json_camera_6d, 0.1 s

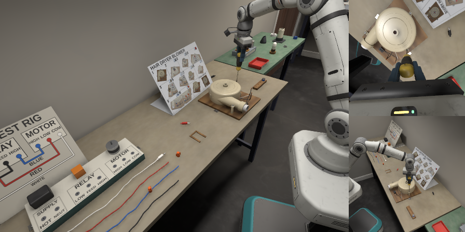R 363 -321 1063, 8 76 64, -17 -62 76, 31. Base. Camera 701, -8 -76 -64
{"arm": {"position": [0.363, -0.321, 1.063], "rotation": [-0.981, 0.176, -0.082, -0.175, -0.622, 0.763], "gripper": 0.031}, "base": [0.000, 0.000, 0.000]}

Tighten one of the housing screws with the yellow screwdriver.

{"arm": {"position": [0.362, -0.319, 1.066], "rotation": [-0.928, -0.175, 0.329, 0.364, -0.621, 0.694], "gripper": 0.022}, "base": [0.000, 0.000, 0.000]}
